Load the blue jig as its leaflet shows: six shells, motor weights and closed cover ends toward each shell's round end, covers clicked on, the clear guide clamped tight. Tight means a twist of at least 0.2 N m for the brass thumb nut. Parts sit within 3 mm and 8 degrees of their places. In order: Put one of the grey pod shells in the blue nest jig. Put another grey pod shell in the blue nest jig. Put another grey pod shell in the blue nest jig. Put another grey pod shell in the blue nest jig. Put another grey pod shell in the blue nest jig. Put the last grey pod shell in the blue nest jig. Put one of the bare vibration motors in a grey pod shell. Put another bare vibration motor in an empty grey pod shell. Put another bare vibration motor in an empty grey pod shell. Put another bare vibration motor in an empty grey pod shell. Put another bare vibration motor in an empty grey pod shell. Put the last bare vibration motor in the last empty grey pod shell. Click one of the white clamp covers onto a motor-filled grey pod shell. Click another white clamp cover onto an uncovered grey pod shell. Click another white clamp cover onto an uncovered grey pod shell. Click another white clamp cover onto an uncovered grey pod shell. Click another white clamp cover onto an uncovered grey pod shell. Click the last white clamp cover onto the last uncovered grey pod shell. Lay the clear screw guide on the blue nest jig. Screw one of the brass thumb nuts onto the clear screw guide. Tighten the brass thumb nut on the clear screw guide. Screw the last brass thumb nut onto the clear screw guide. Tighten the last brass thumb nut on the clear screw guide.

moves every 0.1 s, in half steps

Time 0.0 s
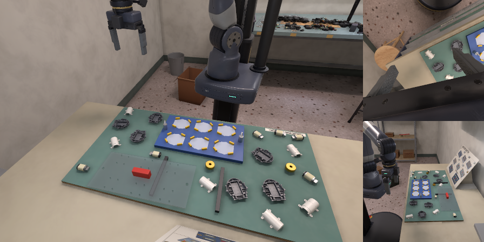C539 R452562430500600501589501455110e526473459

hold
B501496506
B502488521
B504478538
B505471548
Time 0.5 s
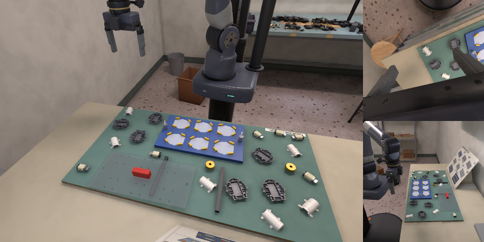C539 R450562424499600501593501463110e523473459

B505470550
B504476540
B503486525
hold
hold
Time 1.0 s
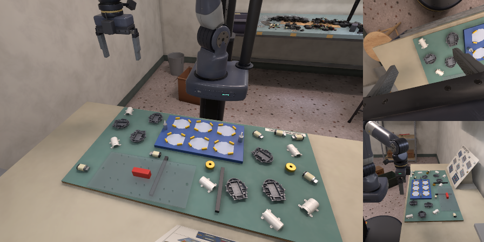C539 R448562416500600501596501472110e515473458

hold
hold
R500508500500500500460
R500520500500500500460
R503544499500500500460
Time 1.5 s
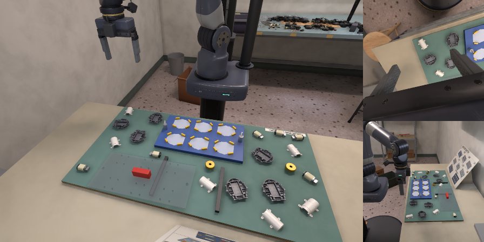C539 R448565416500600501596501472096e515474457

R506564497
R527574481
R550576464
R574576448498498499500
R587576437
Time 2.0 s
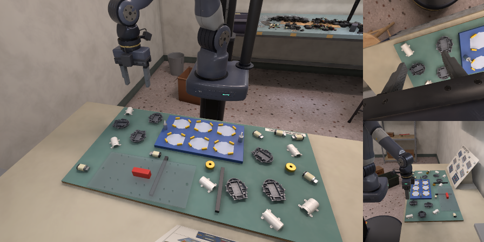C539 R458584408500600501596500473069e511476451

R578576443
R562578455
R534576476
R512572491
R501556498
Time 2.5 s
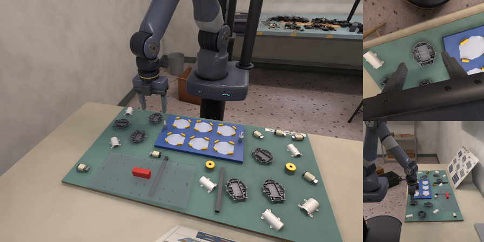C539 R472607398500600501596500473069e507481438

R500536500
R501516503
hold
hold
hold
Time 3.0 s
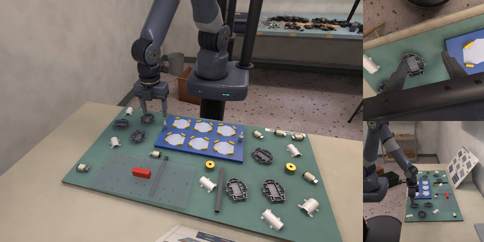C539 R472610398500600500596500473069e504483435

R500500500
hold
R493500501500498500500
R484498500500496500500
R464498498500492500500
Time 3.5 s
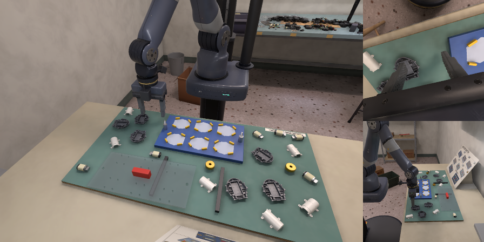C539 R470610398500600500597500475069e504483435

R445498496500490500500
R446500497499490502500
R466500499499492502500
R482498499
hold
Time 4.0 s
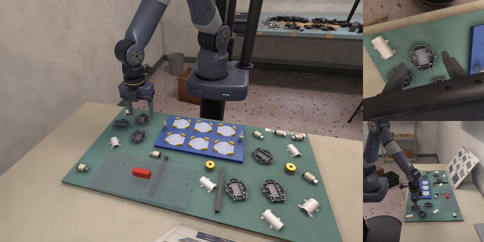C539 R459610397500600500598500482069e498486434

R499500502500500500500
hold
hold
R502508501
R502520501
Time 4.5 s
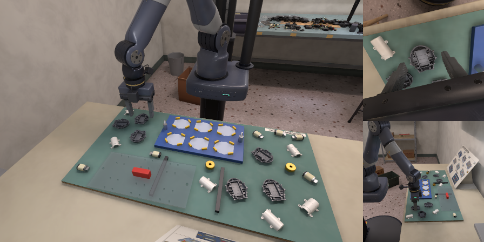C539 R459612397500600500598500482069e498486434

R500524500
R500522500
R500514500
hold
hold
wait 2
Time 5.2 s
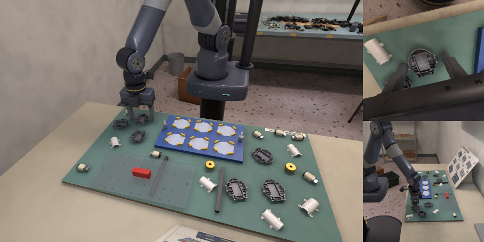C539 R459616397500600500598500482069e495489432

R501500503500500500460
R501500503500500500460
R500498500500500500460
R500498500500500500460
R500500500500500500490
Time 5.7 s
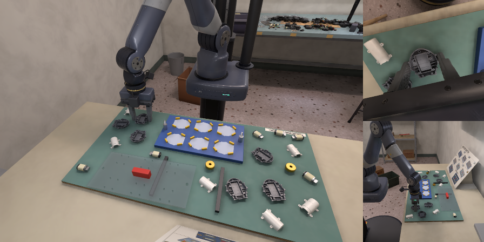C539 R459616397500600500598500482053e495489432

R502500501500500500490
R502492501500500500490
R502476501500498500500
R507456495500490500500
R525434477500468500500
R546426460500442500500
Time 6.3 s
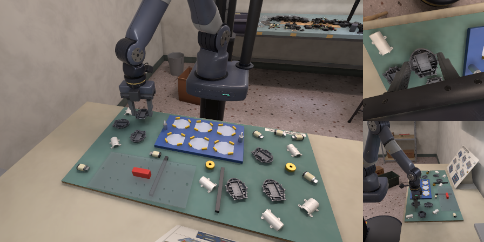C539 R462607395500600500600500493053e501485435

R565448443500418500500
R575476432498402499500
R577492429498398499500
R576498431500402500500
R575500432500402500500
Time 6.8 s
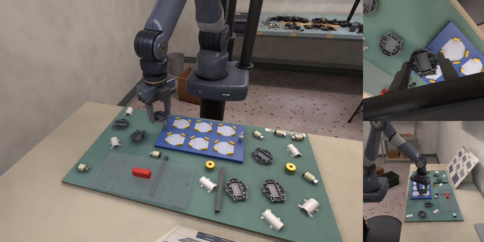C539 R481600377499600500568500573053e512483430

R565508443498416499500
R542530462498446499500
R521548480498470499500
R507546492
R502532501500498500500
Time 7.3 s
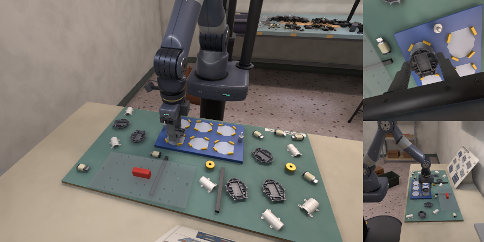C539 R492608367500600500528500596053e514488421

R501516503
hold
R499498502
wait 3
R499498502
hold
hold
R497500501
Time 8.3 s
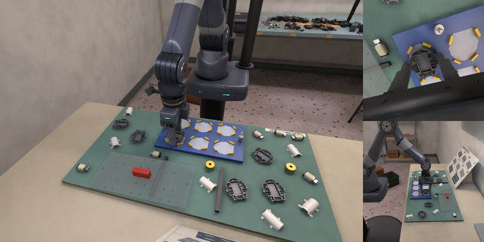C539 R492610367500600500528500596053e514489420

R496504500500502500500
R497508501
R499508502
R501508503
R501508503
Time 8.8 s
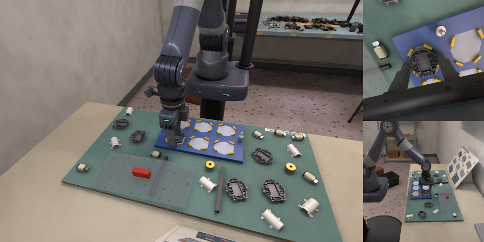C539 R491612367500600500528500596053e513490418

hold
hold
R499500502
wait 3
R499498502500500500516
hold
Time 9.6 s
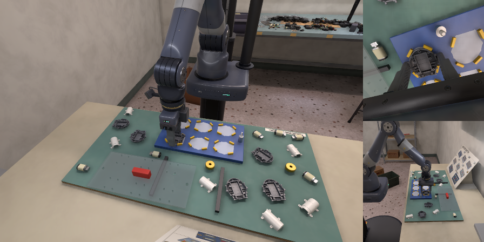C539 R491613367500600500528500596054e513490418

hold
hold
hold
hold
R502488501
R502470501
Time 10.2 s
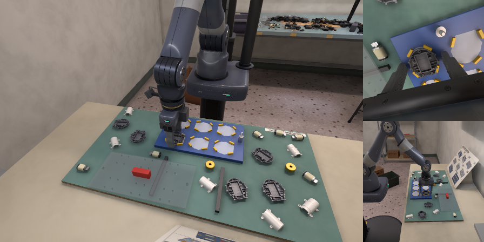C539 R491612367500600500528500596069e513490418

R494452503
R483436509498498499500
R460444521500496500500
R430470534500492500500
R405492542500490500500
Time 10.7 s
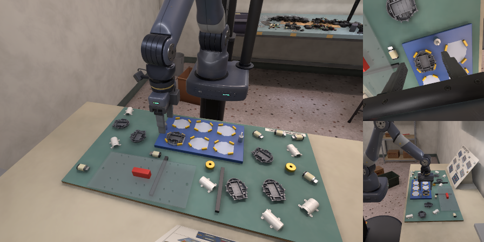C539 R482599371500600500525500597069e512484427

R393498550500488500500
R391500550500486500500
R393502550500488500500
R393514550501488503500
R400536546501488503500
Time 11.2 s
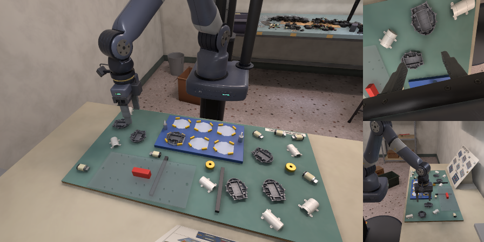C539 R453601385501600500514500599069e498488431

R418548539502490501500
R449542524
R475528511499498502500
R493512505
hold
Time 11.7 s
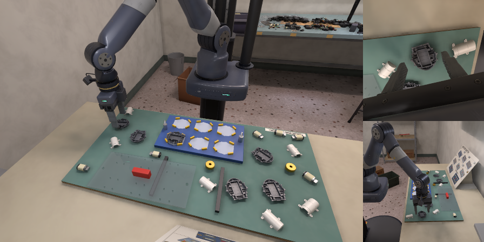C539 R440610391501600500509500600069e488494431

hold
hold
hold
hold
R503500499
hold
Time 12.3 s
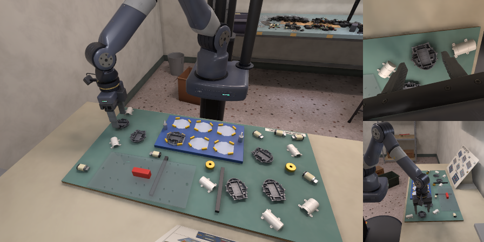C539 R440610390500600500509500600069e488494430

hold
hold
R502512504
R504524505
R502526504
R502522501
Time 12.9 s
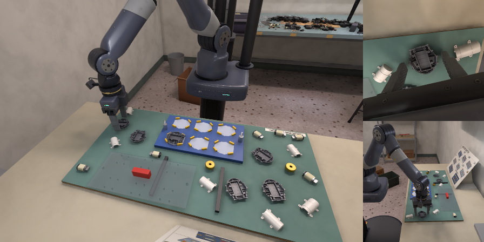C539 R441615391500600500509500600069e487495429

R502512501
R502502501
hold
hold
R499498502500500500460
R499498502500500500460
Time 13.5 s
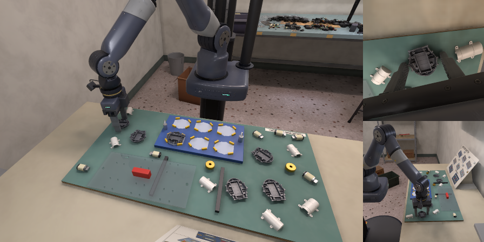C539 R441616391500600500509500600060e486496429

R502500501500500500460
R502500501500500500460
R504496500500500500490
R512480500500500500490
R528460500500502500490
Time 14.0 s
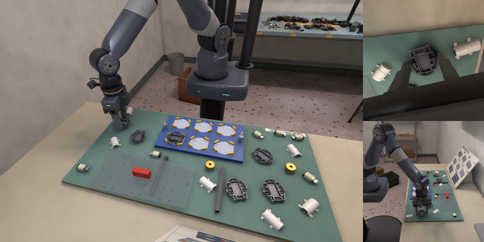C539 R442614391500600500509500600053e487495429

R562436496500506500500
R595424494500510500500
R614440494500510500500
R619468494501510498500
R620486492501512498500
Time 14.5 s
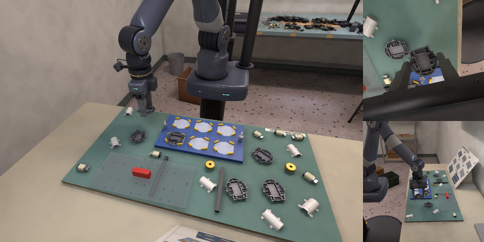C539 R470599389499600500518500598053e506482436

R620496492499512497500
R617500493499512497500
R602506494501510498500
R575526497501508498500
R540546498
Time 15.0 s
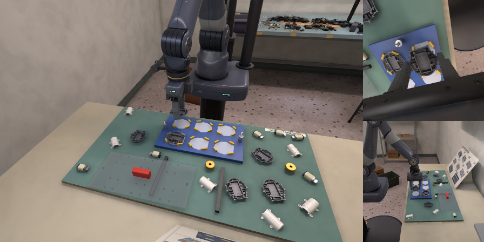C539 R496602387500600500527500596053e519478437

R517548498
R504538500
R499518502
R499506502
hold
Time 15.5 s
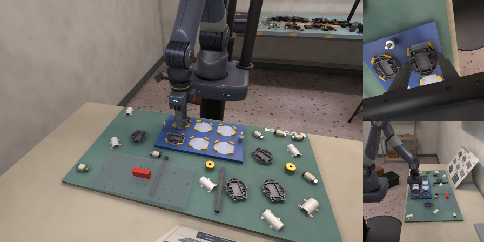C539 R497609387500600500527500596053e517481431

hold
R500502500499502502500
R500506500
R500510500
R499514502
R499512502
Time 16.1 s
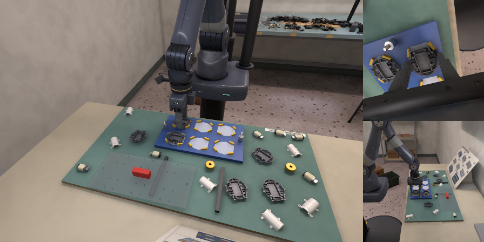C539 R497612386500600500528500596053e517482429

R500508500
R502504501
hold
hold
R500500500
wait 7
R500500500500500500516
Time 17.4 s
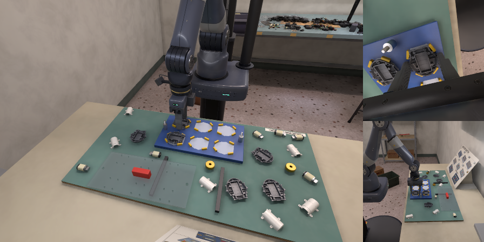C539 R497613386500600500528500596053e516483428

hold
hold
hold
R499494502
R499478502
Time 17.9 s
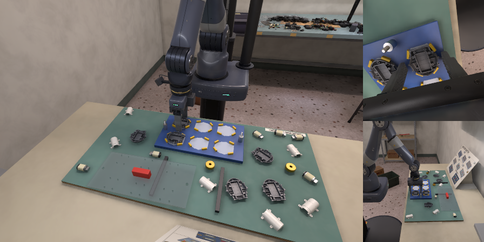C539 R497613386500600500528500596069e516483428

R496458500500508500500
R474434492498532499500
R450424483498558499500
R427444474501582498500
R412470468503598499500
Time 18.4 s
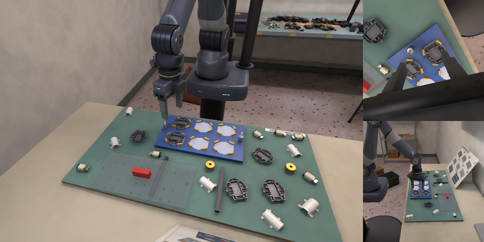C539 R487597383500600499564500577069e516479436

R408494468501602498500
R409514469500602500500
R411544470500600500500
R422566472500590500500
R446558481500562500500
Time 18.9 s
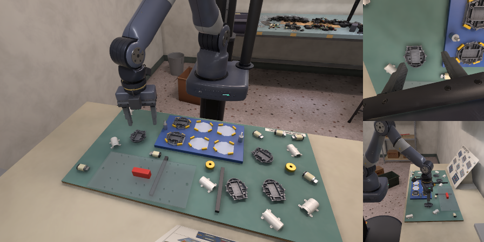C539 R463604374501600500600499493069e501490425

R471540490499534502500
R490518497499514502500
hold
hold
R501498503
hold
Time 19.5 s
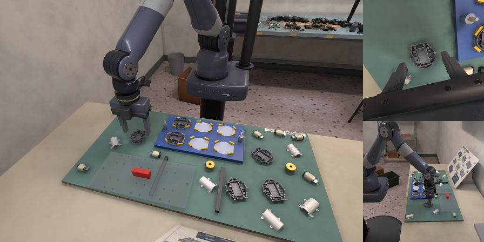C539 R459610373500600500597500478069e497494422

hold
hold
R499498502
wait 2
R501502503
R501514503500502500500
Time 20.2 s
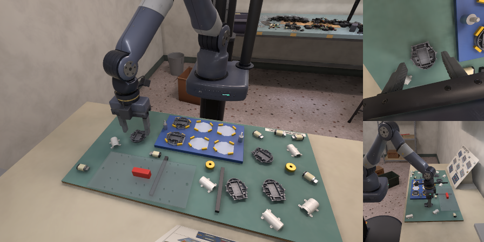C539 R459610373500600500597500478069e497494422

R502524504500504500500
R501526503500504500500
R502522501
R502512501
hold
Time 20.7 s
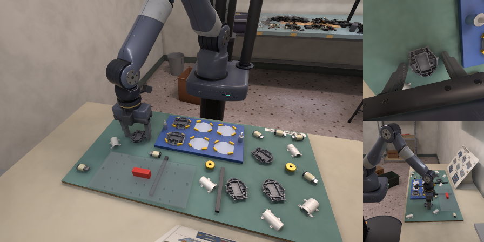C539 R459616373500600500597500476069e496496420

R499498502
hold
R500498500500500500460
R500498500500500500460
R502500501500500500460
R501500503500500500460
R501500503500500500490
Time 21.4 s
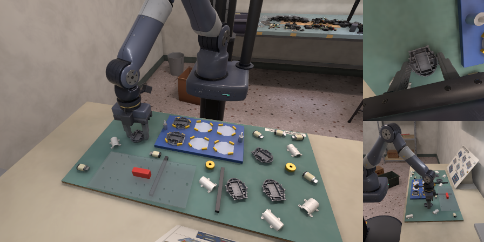C539 R459616373500600500597500476053e496496420

R501500503500500500490
R501496503500500500490
R502480501500498500500
R506458501499494502500
R529434505499478502500
R559424510500456500500
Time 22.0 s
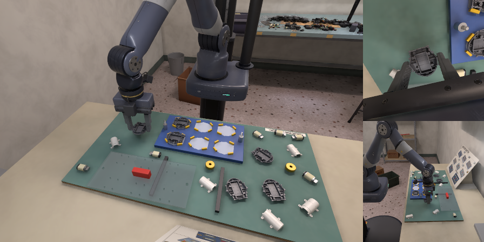C539 R462607373500600499599500483053e500491424

R584444514501436498500
R601470516500424500500
R607488518500418500500
R610496517500416500500
R610500517501414498500
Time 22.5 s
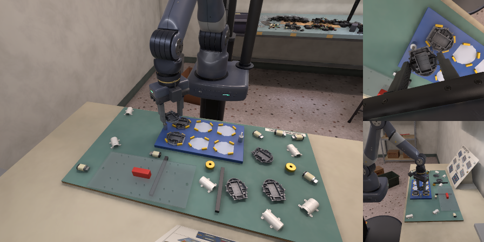C539 R492599378499600500581501559053e516481432

R607504518501416498500
R603526517500420500500
R592546516500428500500
R566548510501450498500
R535536506499472497500
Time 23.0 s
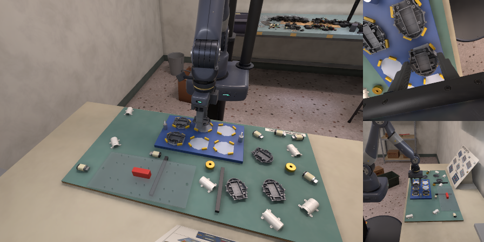C539 R515608381500600501530500595053e526480430

R514520503498488499500
hold
hold
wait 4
R497500501
hold
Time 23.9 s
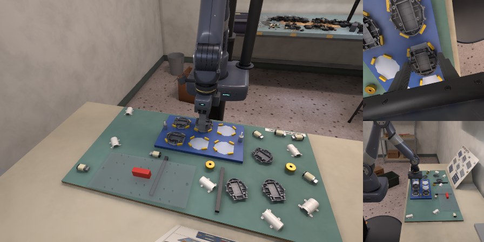C539 R516610381500600500528500596053e526481428

hold
R500498500
hold
R499502502
R497504501
R497508501
R499510502
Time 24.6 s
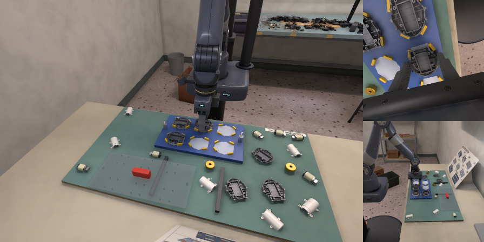C539 R516611381500600500528500596053e526482427

R499510502
R499508502
R499504502
hold
hold
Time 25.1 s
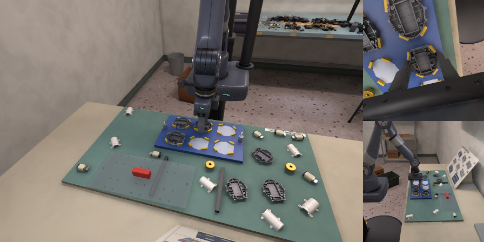C539 R516613381500600500528500596053e525482426

R500500500500500500516
hold
hold
hold
R499488502
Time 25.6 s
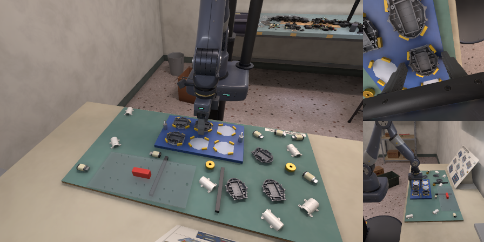C539 R516613381500600500528500596069e525483426

R502472501500502500500
R516466488500508500500
R540476470501518498500
R565488450501528498500
R586496434500538500500
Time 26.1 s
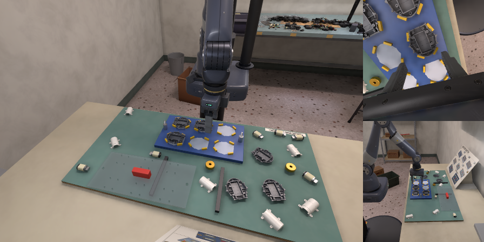C539 R524607374500600501540500592069e530482427

R598498425500544500500
R601498424498544499500
R598500425498544499500
R595500426499542497500
R575506441501534498500
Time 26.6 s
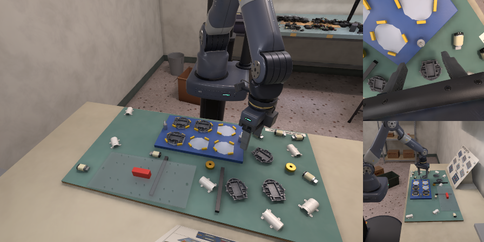C539 R549606355499600500571500570069e543490414

R545516466500522500500
R521516484498510499500
R507508495
hold
hold
hold
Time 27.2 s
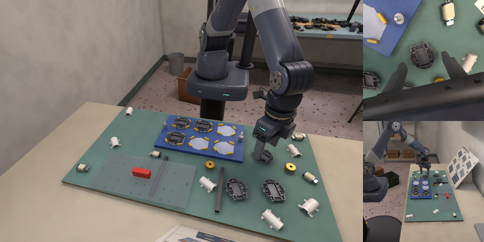C539 R558610348500600500580500560069e546494410

hold
R497512501
R496524500500498500500
R497528501
R499522502
